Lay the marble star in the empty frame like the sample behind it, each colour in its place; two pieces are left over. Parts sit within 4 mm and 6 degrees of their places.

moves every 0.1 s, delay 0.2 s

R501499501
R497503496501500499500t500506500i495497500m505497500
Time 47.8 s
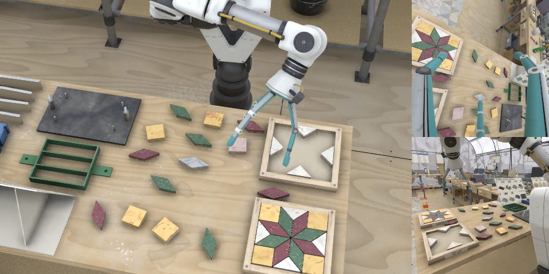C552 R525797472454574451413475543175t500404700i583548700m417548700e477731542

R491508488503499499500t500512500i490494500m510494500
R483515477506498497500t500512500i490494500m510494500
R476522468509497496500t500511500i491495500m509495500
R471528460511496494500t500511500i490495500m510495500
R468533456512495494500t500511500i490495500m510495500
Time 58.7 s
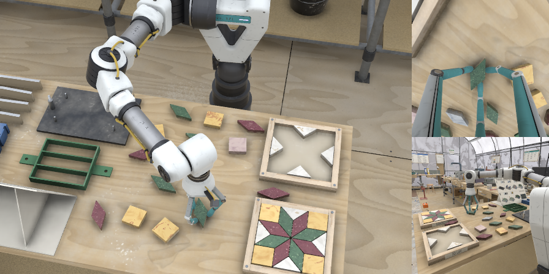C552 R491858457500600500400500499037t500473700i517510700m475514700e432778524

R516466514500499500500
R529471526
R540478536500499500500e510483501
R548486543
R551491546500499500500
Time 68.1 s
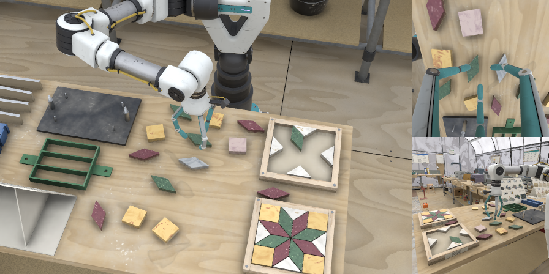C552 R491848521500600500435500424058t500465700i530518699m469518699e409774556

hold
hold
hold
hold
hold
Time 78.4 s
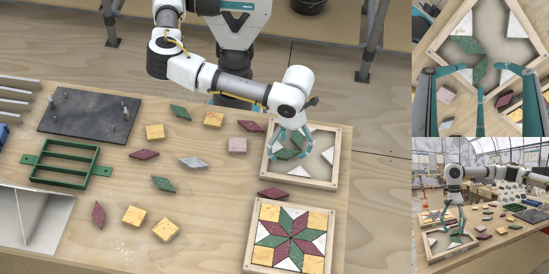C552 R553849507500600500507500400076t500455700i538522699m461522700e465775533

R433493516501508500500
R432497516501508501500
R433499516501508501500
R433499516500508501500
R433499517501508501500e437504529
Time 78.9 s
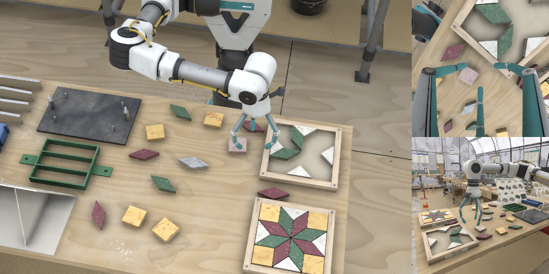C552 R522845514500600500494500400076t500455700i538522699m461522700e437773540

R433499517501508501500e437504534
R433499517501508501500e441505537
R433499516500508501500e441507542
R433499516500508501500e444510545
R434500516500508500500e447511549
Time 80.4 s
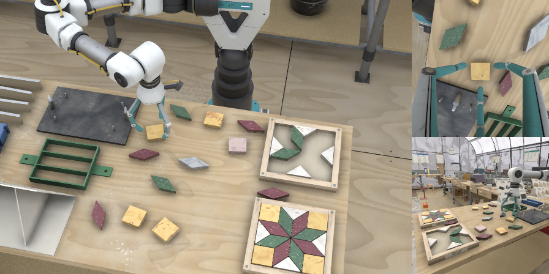C552 R457852531500600500464500407076t500455700i538522699m461522700e386783584

hold
hold
hold
R501498501
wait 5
R502506501
R502513501
R502515501
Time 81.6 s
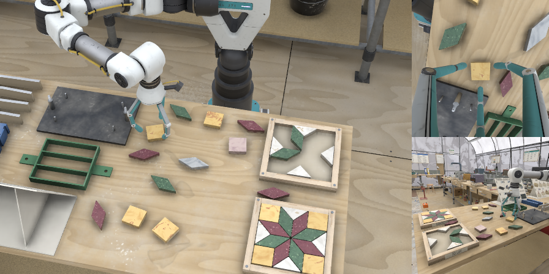C552 R457852531500600500464500407076t500455700i538522699m461522700e386783584

R502512501
hold
R501503501
hold
hold
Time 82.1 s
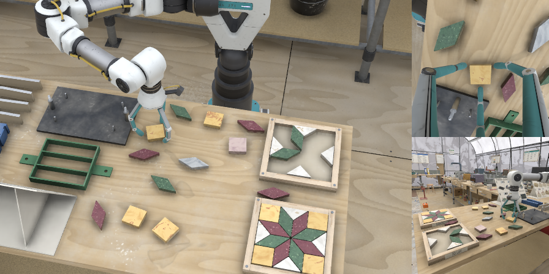C552 R458857531500600500464500407076t500455700i538522699m461522700e386785583

hold
Rt500503500i498499500m502498500
Rt500509500i493496500m507496500
Rt500512500i490494500m510494500
Rt500512500i490494500m511494500
Rt500503499i496498499m504498499
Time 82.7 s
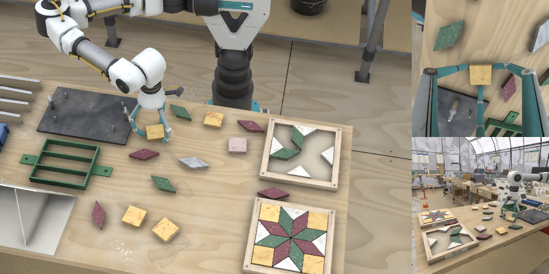C552 R458858531500600500464500407062t500463700i532519699m467519700e386786584

Rt500506498i492494498m507496498
Rt500507497i490492497m508495497
Rt500510498i489491498m510494498
Rm509495498
Rt500509499
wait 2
R502489501
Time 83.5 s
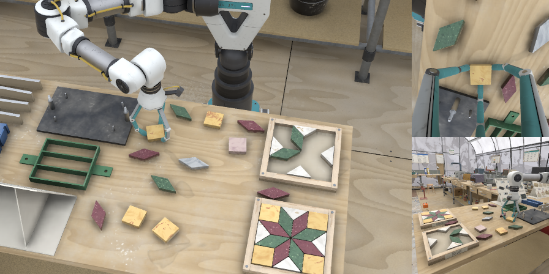C552 R458858531500600500464500407057t500465699i531519699m471517699e386786584

R503479501
R512470500500501500500
R523467501500503500500
R541472501500504500500e519481474
R555478501500506500500e529480463
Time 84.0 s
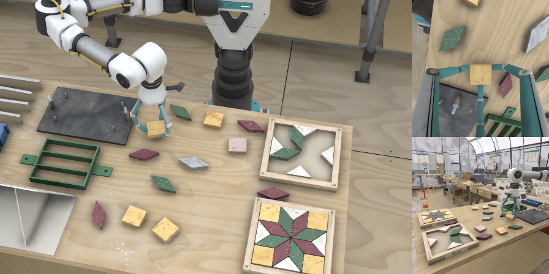C552 R461850531500600500463500407057t500465699i531519700m471517699e388783581

R565487501500506500500e537481456
R569492501500507500500e543483454
R570496502500507500500i489490497e546487455
R569497502500507500500e548489458
R569498502500507500500e551489461
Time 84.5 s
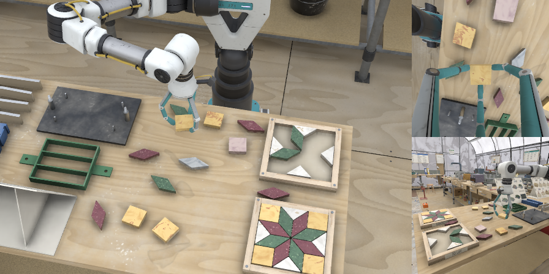C552 R489844530499600500454500411057t500465699i531518699m471517699e404774562

R569499502500507500500e554490464
R569499502500507499500e557492467
R570499502500506499500e560491471
R570499502499506499500
R569499501499506500500
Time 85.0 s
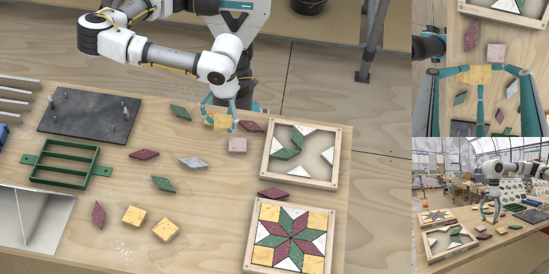C552 R518844530499600501445500416056t500465699i531518699m471517699e429769545

R569499502499507499500
R568501502500507499500
R563503501500507499500
R556505502500506500500
R541508501499506500500
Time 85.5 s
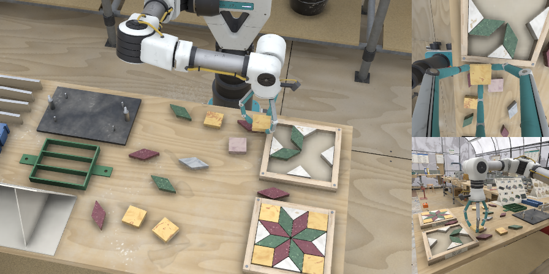C552 R544845529500600501438500422056t500465699i531518699m471517699e457767536

R527510501499505499500e523502498
R513508501e510502499
R505504501
Rm507496499
hold
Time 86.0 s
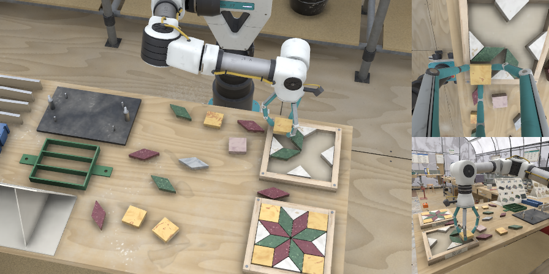C552 R556848529500600500433500426056t500465699i531518699m471517699e467768535

hold
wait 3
R502499501
R502500502500501501500
R502502502
R502504502
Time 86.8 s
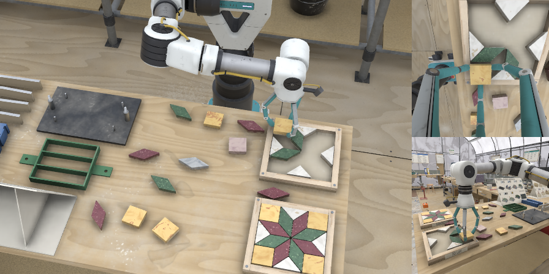C552 R556849529500600500433500426057t500465699i531518699m471517699e468768535

R501505501500501500500
R501505501
R501505501
R501505501
R501504501
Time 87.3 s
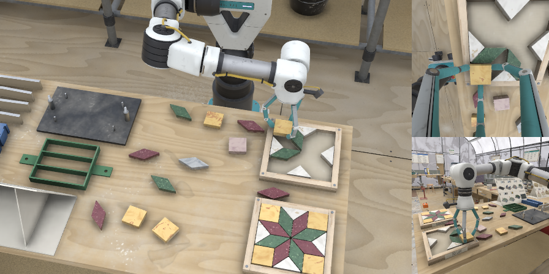C552 R556851529500600500432500427057t500465699i531518699m471517699e468769534

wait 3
Rt500506499i491493498m505496499
R501499501t500502500i497498500m502499500
Rt500499500i501500500m499500500
Rt500499500i501501500m499501500
hold
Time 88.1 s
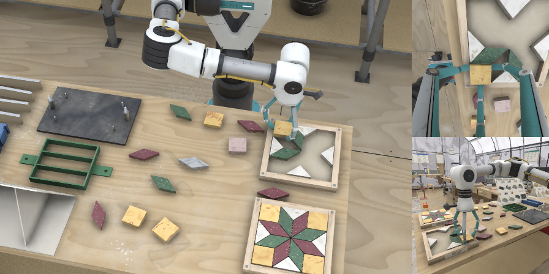C552 R556852529500600500432500427058t500464699i532519700m471517700e468770534

Rm498501500
Ri500499500m498501500
hold
hold
R500492501500497500500t500502500i498499500m502499500
R497484502500495500500t500506499i492496498m508495498
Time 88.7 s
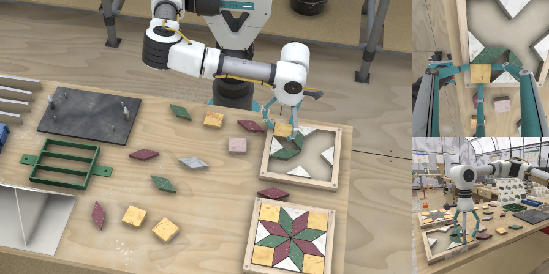C552 R556852529500600500432500427060t500464699i532518700m469518699e468770534

R487479504500492500500t500501500i498499500m502499500
R475479508500491500500
R460485511500490500500t500498501
R450492513500490500500
R450501513500490500500e450502508
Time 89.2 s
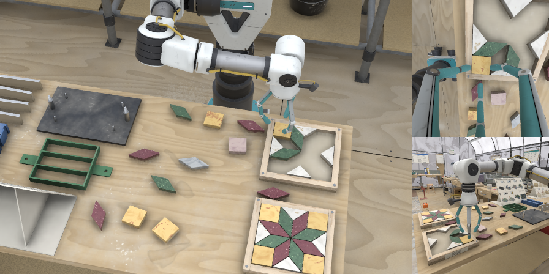C552 R547845532500600500441500419055t500465700i530517700m471517699e460767536

R455507512500490501500m499500500
R469513508500491501500
R483514505500493501500
R494511503
R499506502
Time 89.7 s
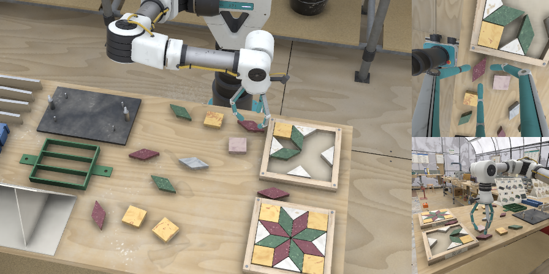C552 R532848535500600499452500412056t500466700i530517700m470517699e443769539

hold
hold
hold
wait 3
R502509501500499500500
R502518501
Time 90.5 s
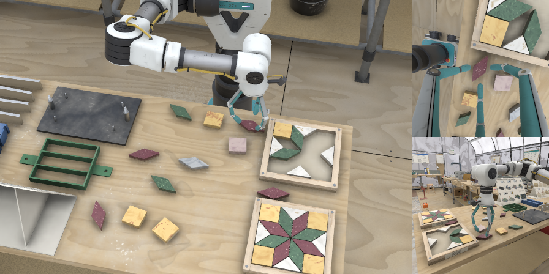C552 R531850536500600500453500412056t500466700i530517700m470517699e443770539

R502522501
R502517501
R502510501
R501504501
hold
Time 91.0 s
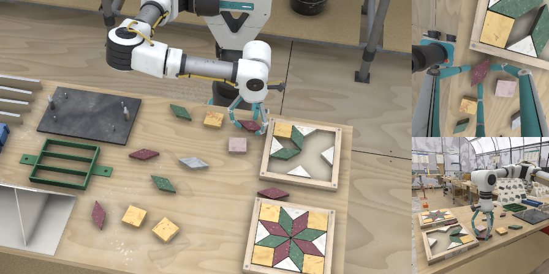C552 R531857536500600500454500411056t500466700i530517700m470517699e444774537

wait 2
Rt500506500i495497500m505497500
Rt500511500i490495500m509495500
Rt500504499i495497499m505497499
Rt500502500i499500500m501500500
Rt500504499i497497499m503498499
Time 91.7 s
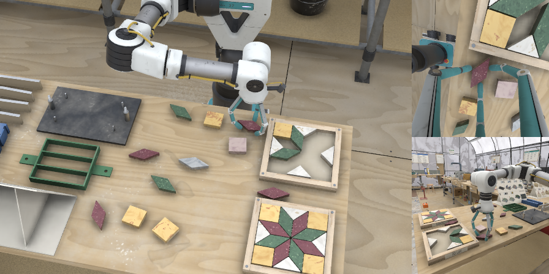C552 R531858536500600500454500411042t500473700i524514700m476514700e444774537

Rt500509498i491494498m509495498
Rt500510497i489493497m511493497
hold
Rt500509498
hold
Rm508493498
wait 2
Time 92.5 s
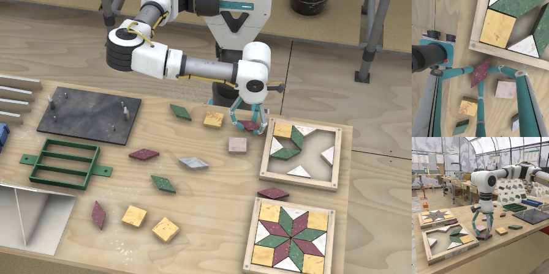C552 R531858536500600500454500411039t500474699i521514699m478514699e444774537

R501491501
R501482501i492492497m507492497
R502469500
R506461498
R520463487500502500500e517483501
R536472475500503500500i493492498m507493498e534487496
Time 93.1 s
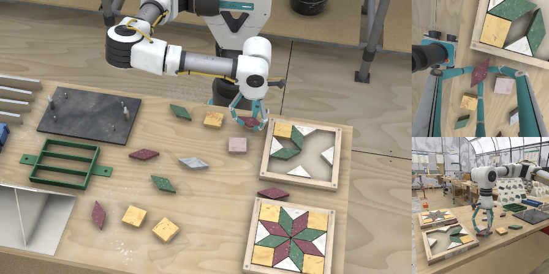C552 R532849535500600500454500411038t500473699i521513699m478513699e444770538

R549484466500505500500e546495492
R553494463500505500500e551502491
R550502465500506500500e550507492
R543508470499506500500e544509494
R530514480499506500500e531512495
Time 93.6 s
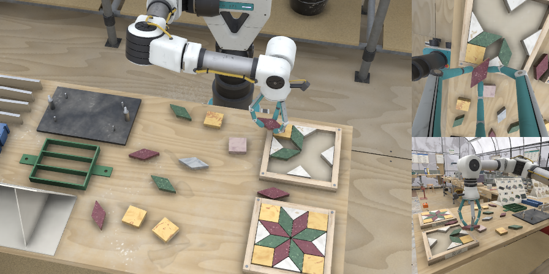C552 R549843522500600501448501414038t500473699i521513699m478513699e462768535

R518517488e517512496
R508513495499503499500e505507498
R503506499
hold
hold
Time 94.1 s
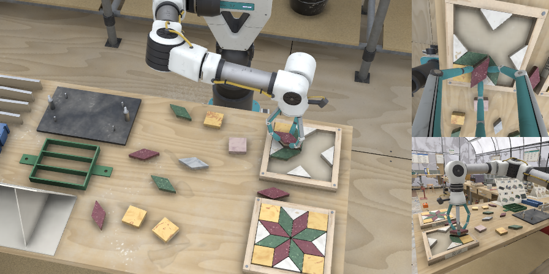C552 R557848515500600500443500418038t500473699i521513699m478513699e470771534

Ri494492498m506492498
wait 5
R501500501
R502502501
R502504501
R502505501
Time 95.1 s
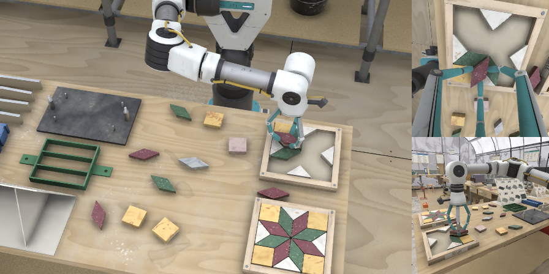C552 R557849516500600500443500418039t500473699i521513699m478513699e470771534

R502505501
R501504501
R501503501
Ri495492498
hold
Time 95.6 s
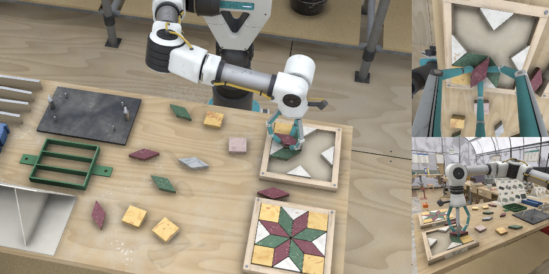C552 R558851516500600500443500418039t500473699i521513699m478513699e470772533

hold
R501500501t500507499i496494499m504494499
Rt500502500i499498500m501498500
Rt500499500i500501500m499500500
Ri501501500m499501500
hold
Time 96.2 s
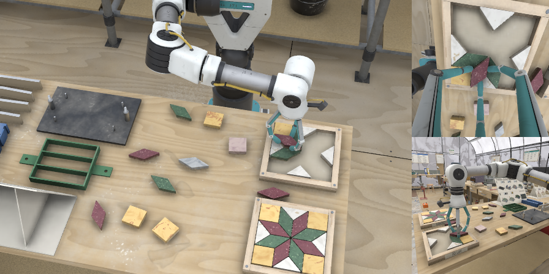C552 R558852516500600500443500418040t500471700i522513699m478513699e470772533

hold
Ri502500500m499501500
Ri502501500
Rm499501500
Rm499500500
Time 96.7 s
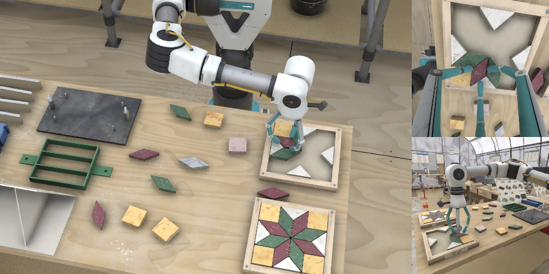C552 R558852516500600500443500418044t500472700i525514699m476514699e470772533

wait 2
R499491500500504500500t500494500i505503500m495503500
R494483497500509500500t500489500i510505500m490506500
R482480490500514500500t500485500i513507500m487508500
R469484483500516500500
R455489475500518500500m495503500
R446493471500518500500
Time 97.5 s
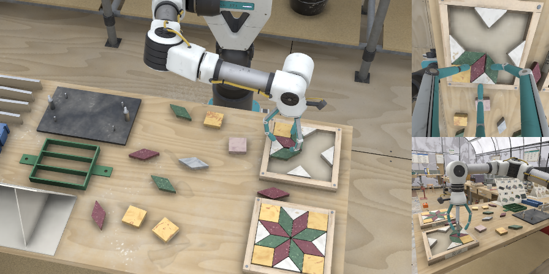C552 R554847514500600500434500424069t500458700i536520699m465521699e466770534

R441496468500519501500
R440498467500519501500
R441499467500519501500
R441498467500518500500e461501510
R441498467500518500500
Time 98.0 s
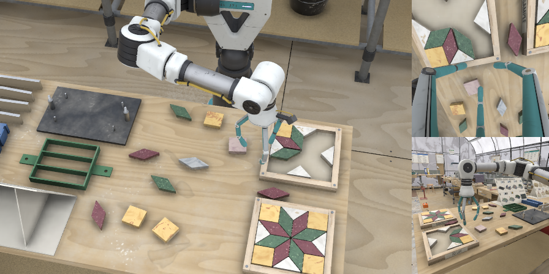C552 R530845501500600500416500445075t500456700i538522699m462522699e446770537

R441498467500519500500
R441499467500519501500
R441500467500519501500
R441500467500518501500
R441499467500518500500
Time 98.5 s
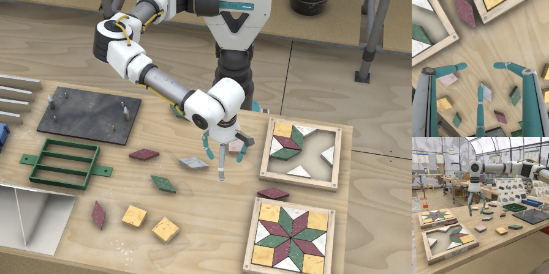C552 R501845486500600501404501473075t500456700i538522699m462522699e432771543

R440499467499518501500
R440499467499519501500
R440499468499519501500
R441499467500519500500e494505502
R441501467500518500500
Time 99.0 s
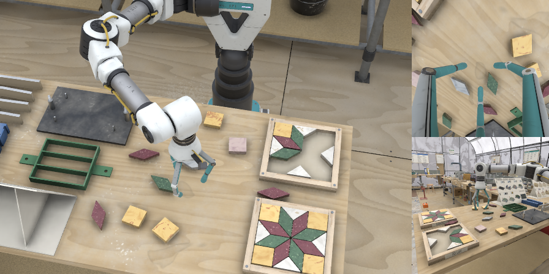C552 R477845473500600500400500497075t500456700i538522699m462522699e424774546

R442503468500518501500
R447507471499519501500
R454511475499518501500
R468514482499516501500
R481516490499513501500
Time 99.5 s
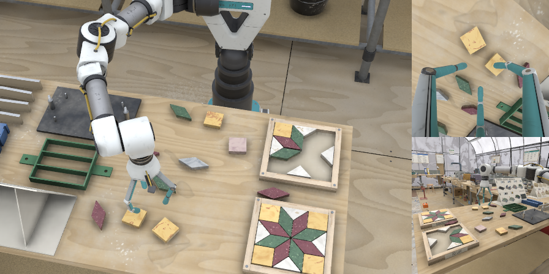C552 R450847459501600501404501528075t500456700i538522699m462522699e424778545

R492511496499509501500
hold
R500501501
hold
hold
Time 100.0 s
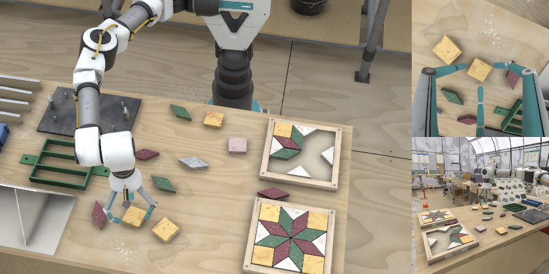C552 R444852456500600500408500539075t500456700i538522699m462522699e424780544

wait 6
R501498502
hold
hold
hold
R503506501
R503513501
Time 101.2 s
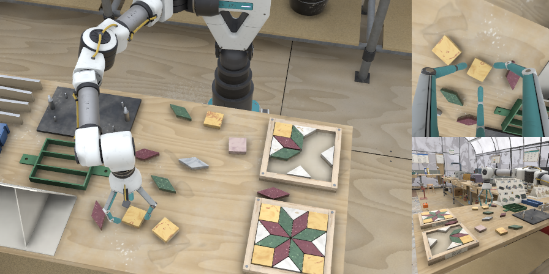C552 R444852457500600500408500539075t500456700i538522699m462522699e424780544

R503516501
R502512501
hold
R501502502
hold
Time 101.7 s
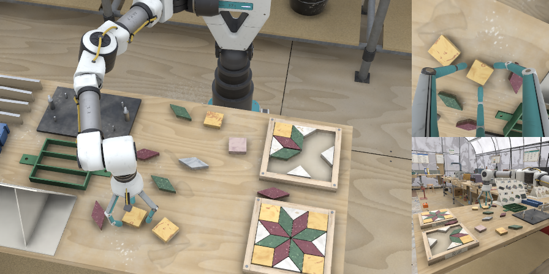C552 R445857456500600500408500539075t500456700i538522699m462522699e424783544

hold
hold
Rt500503500i498499500m502499500
Rt500508500i493496500m507496500
Rt500512500i490494500m510494500
Rt500512500i490494500m510494500
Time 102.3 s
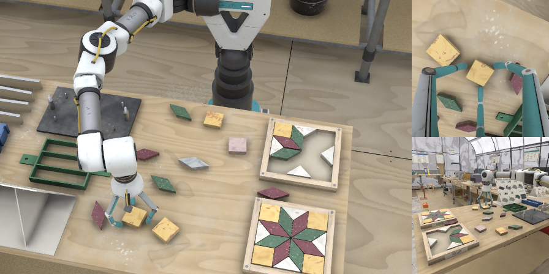C552 R445858457500600500408500539070t500459700i536521699m464521699e424783544

Rt500502499i496498499m503498499
Rt500504498i491496498m508496498
Rt500505498i490495497m510495497
hold
Ri491496498
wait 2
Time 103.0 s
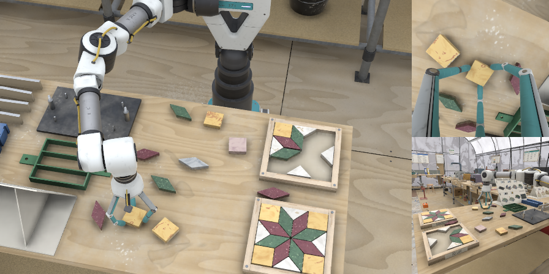C552 R445858457500600500408500539057t500466699i531517699m469517699e424783544

R501488501
R503478502
R511469505500505500500
R522467510500510500500
R538471517500516500500
R551478523500520500500
R560486527500522500500
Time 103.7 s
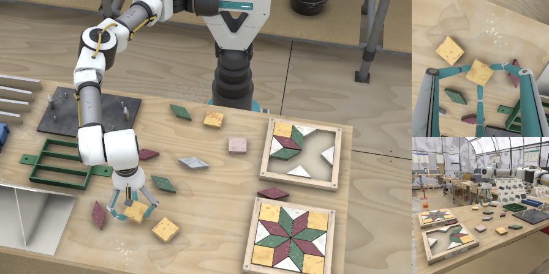C552 R451847459500600500412500548057t500466699i531517699m469517699e424777545

R564492528501522500500e512488497
R565495528501522500500i490497498m510497498
R565497528501523500500
R565498529500523500500
R564499528500523500500
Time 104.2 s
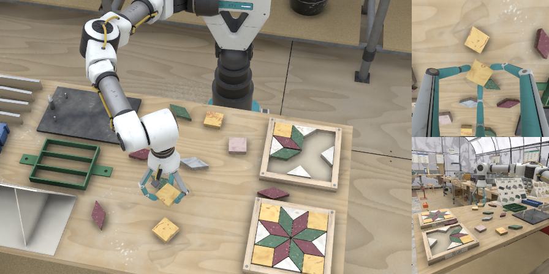C552 R478844469500600500432500574057t500467699i531517699m469517699e429771544

R564499528500522499500
R564498528500523499500
R564498529500523500500
R565498529500523500500e535492491
R565499529500522500500e537492492
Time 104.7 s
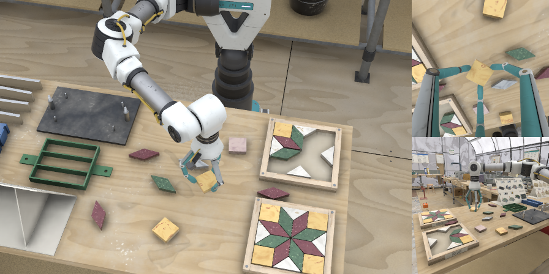C552 R505844480500600500461500592057t500467699i531517699m469517699e439768540

R565499528500522499500e539492493
R564500528500522499500
R564500528500523499500
R559503526501523500500
R552505522501522500500
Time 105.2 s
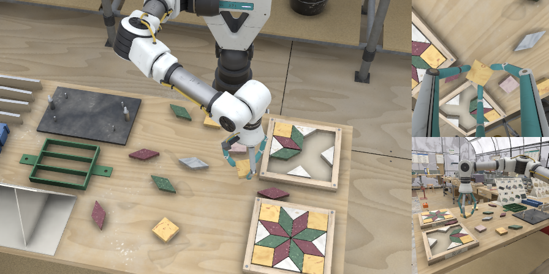C552 R530844490500600500489500599057t500467699i531517699m469517699e457764537

R538508517500520500500
R525510512500516499500
R512508507500510499500
R505504503
hold
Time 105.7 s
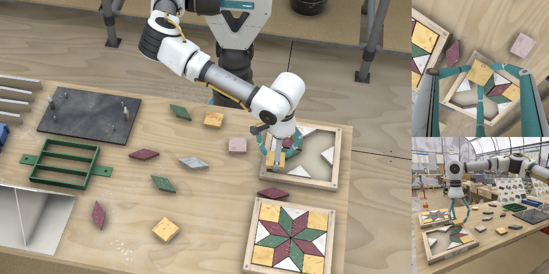C552 R549848497501600500519499598057t500467699i531517699m469517699e468765536

hold
hold
R501499501499500501500
hold
hold
hold
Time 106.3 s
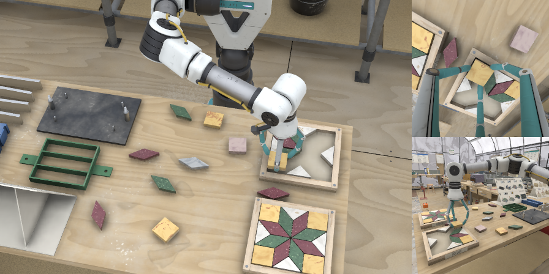C552 R549848497500600500521500598057t500467699i531517699m469517699e469765536

hold
Rt500503500i489497498m511497498
hold
hold
R501499500
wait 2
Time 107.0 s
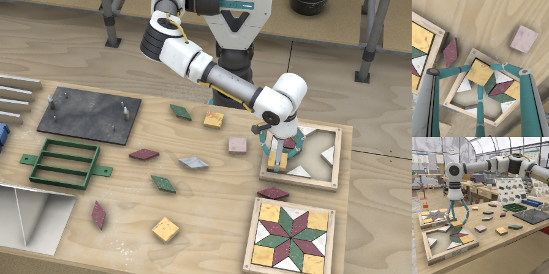C552 R549848497500600500521500598057t500466699i531517699m469518699e469764536

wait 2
R501500500
R501501500
R501503500
R501504500
R501505501
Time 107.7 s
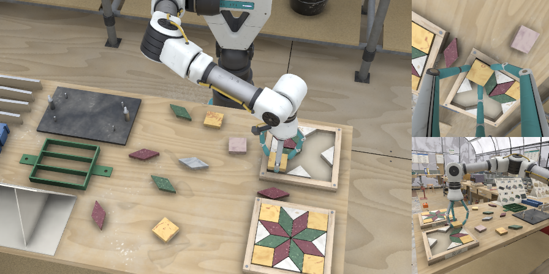C552 R549849497500600500521500598057t500466699i531517699m469518699e469765536

R501505501
R501505501
R501505501
hold
hold
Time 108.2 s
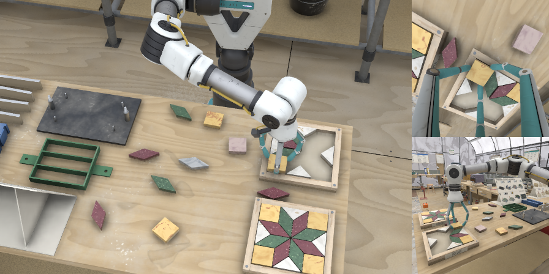C552 R549852496500600500521500598057t500466699i531517699m469518699e469766535

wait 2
R501499501t500502500i494498499m506499499
Rt500501500i500500501m500500501
Rt500499500i501501500m499501500
Rt500498500
hold
Rt500498500
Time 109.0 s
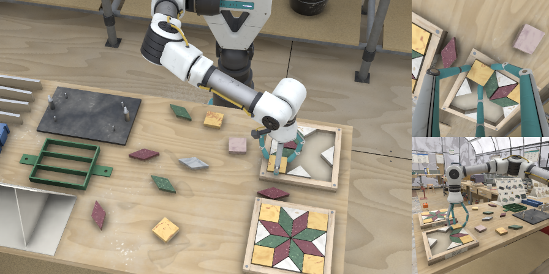C552 R549852496500600500521500598059t500465699i532518699m468518699e469767535

Rt500498500
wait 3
R499491501500503500500t500502500i498499500m502499500
R495484500500506500500t500506499i492496499m507496499
R483479498500509500500t500501500i498499500m501499500
R468482496500510500500
